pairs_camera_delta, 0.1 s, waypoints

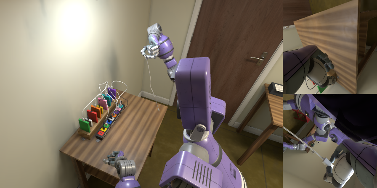R 16 -200 928, -71 59 -38, 70 51 -50, 4, tips 19 33 106, 18 59 108, 7 45 63, -10 43 56. L -184 354 948, -87 11 48, -47 7 -88, 20, tips 15 -29 124, 23 -64 125, 7 -65 125, -10 -40 66. Base. Camera 1049, 8 -74 -66

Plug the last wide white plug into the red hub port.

R: position x=+0 y=+1 z=+0 grip=-4 thumb thumb_x=+1 thumb_y=+15 thumb_z=-8 index index_x=+3 index_y=-14 index_z=-8 middle middle_x=+0 middle_y=+0 middle_z=+0 ring ring_x=+0 ring_y=-1 ring_z=+1 | L: position x=+0 y=+0 z=+0 grip=-1 thumb thumb_x=+0 thumb_y=+0 thumb_z=+0 index index_x=+1 index_y=+0 index_z=-1 middle middle_x=+0 middle_y=+0 middle_z=+0 ring ring_x=+0 ring_y=+0 ring_z=+0 | base forward=-1 left=-20 turn_left=+0.0
